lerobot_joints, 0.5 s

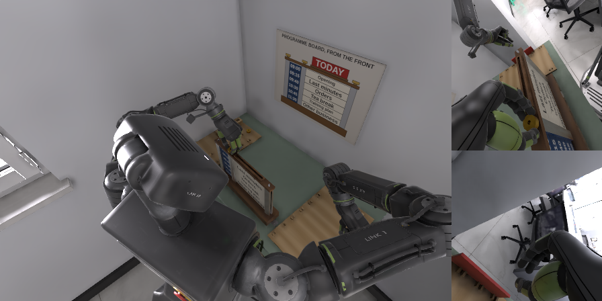R joints 102 45 -129 105 -82 104 -23, 334 -330 139, -38 5 -92, -32 -95 8, 13, tips 15 33 124, 24 61 125, 6 60 125, -10 40 66, -21 39 60. L joints 77 51 -70 100 113 -79 -55, 428 155 249, 0 0 -100, 21 98 0, 18, tips 16 -31 124, 24 -64 125, 6 -64 125, -10 -41 57, -22 -42 52. Torso joints 428. Base. Camera -80 -245 939, 52 44 -73, 53 -84 -12
{"right_j1.pos": 102.0, "right_j2.pos": 44.9, "right_j3.pos": -129.5, "right_j4.pos": 105.0, "right_j5.pos": -82.1, "right_j6.pos": 104.0, "right_j7.pos": -22.5, "right_grip.pos": 13, "right_thumb_x.pos": 15.1, "right_thumb_y.pos": 32.9, "right_thumb_z.pos": 124.1, "right_index_x.pos": 23.8, "right_index_y.pos": 60.9, "right_index_z.pos": 125.1, "right_middle_x.pos": 6.2, "right_middle_y.pos": 60.4, "right_middle_z.pos": 125.5, "right_ring_x.pos": -9.8, "right_ring_y.pos": 40.1, "right_ring_z.pos": 66.2, "right_little_x.pos": -21.5, "right_little_y.pos": 39.2, "right_little_z.pos": 60.0, "left_j1.pos": 76.9, "left_j2.pos": 50.7, "left_j3.pos": -70.4, "left_j4.pos": 100.0, "left_j5.pos": 113.2, "left_j6.pos": -78.6, "left_j7.pos": -55.0, "left_grip.pos": 19, "left_thumb_x.pos": 16.0, "left_thumb_y.pos": -30.7, "left_thumb_z.pos": 124.1, "left_index_x.pos": 23.9, "left_index_y.pos": -64.1, "left_index_z.pos": 124.8, "left_middle_x.pos": 5.8, "left_middle_y.pos": -63.9, "left_middle_z.pos": 124.9, "left_ring_x.pos": -10.4, "left_ring_y.pos": -41.5, "left_ring_z.pos": 56.6, "left_little_x.pos": -21.8, "left_little_y.pos": -41.6, "left_little_z.pos": 51.6, "t1.pos": 427.7, "forward.pos": 0.0, "left.pos": 0.0, "turn_left.pos": 0.0}

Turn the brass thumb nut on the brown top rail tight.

{"right_j1.pos": 102.1, "right_j2.pos": 45.0, "right_j3.pos": -129.5, "right_j4.pos": 105.1, "right_j5.pos": -82.1, "right_j6.pos": 104.0, "right_j7.pos": -22.5, "right_grip.pos": 13, "right_thumb_x.pos": 15.2, "right_thumb_y.pos": 32.6, "right_thumb_z.pos": 124.2, "right_index_x.pos": 23.7, "right_index_y.pos": 61.5, "right_index_z.pos": 125.5, "right_middle_x.pos": 6.2, "right_middle_y.pos": 60.6, "right_middle_z.pos": 125.6, "right_ring_x.pos": -9.8, "right_ring_y.pos": 40.2, "right_ring_z.pos": 65.8, "right_little_x.pos": -21.3, "right_little_y.pos": 39.2, "right_little_z.pos": 60.1, "left_j1.pos": 76.8, "left_j2.pos": 48.9, "left_j3.pos": -70.1, "left_j4.pos": 97.8, "left_j5.pos": 114.5, "left_j6.pos": -82.0, "left_j7.pos": -60.1, "left_grip.pos": 27, "left_thumb_x.pos": 16.1, "left_thumb_y.pos": -26.9, "left_thumb_z.pos": 124.1, "left_index_x.pos": 23.8, "left_index_y.pos": -68.6, "left_index_z.pos": 125.1, "left_middle_x.pos": 5.8, "left_middle_y.pos": -68.1, "left_middle_z.pos": 125.0, "left_ring_x.pos": -9.3, "left_ring_y.pos": -41.4, "left_ring_z.pos": 56.7, "left_little_x.pos": -21.1, "left_little_y.pos": -40.7, "left_little_z.pos": 52.3, "t1.pos": 427.7, "forward.pos": 0.1, "left.pos": 0.0, "turn_left.pos": 0.0}
